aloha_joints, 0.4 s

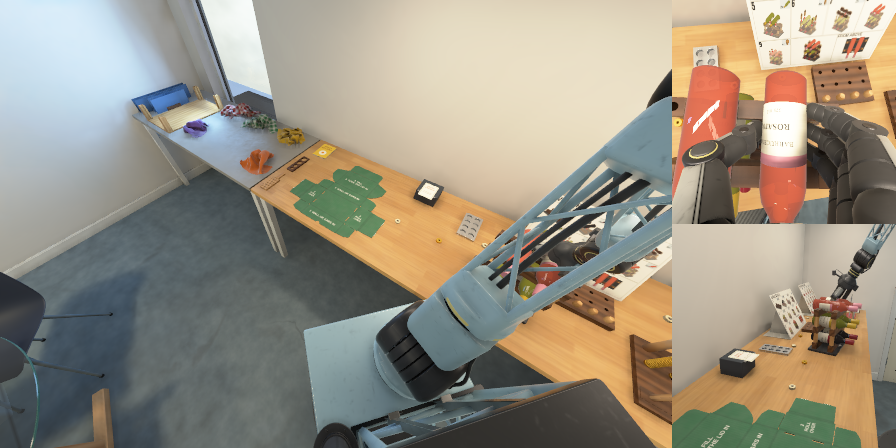R joints 71 22 -12 128 83 15 -10, 199 -613 249, 24 -44 -87, -87 -50 1, 51, tips 0 -37 175, 30 36 178, 0 37 178, -30 32 178. Torso joints 578. Base. Camera 14 185 923, 61 -14 -78, -23 -97 0
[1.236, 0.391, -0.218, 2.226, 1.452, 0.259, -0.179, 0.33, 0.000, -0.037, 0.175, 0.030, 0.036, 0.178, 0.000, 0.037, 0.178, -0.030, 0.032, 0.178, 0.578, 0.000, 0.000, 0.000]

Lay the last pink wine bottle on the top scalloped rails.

[1.226, 0.384, -0.230, 2.227, 1.410, 0.263, -0.136, 0.24, 0.000, -0.007, 0.165, 0.030, 0.018, 0.173, 0.000, 0.017, 0.173, -0.030, 0.019, 0.174, 0.578, 0.000, 0.000, 0.000]
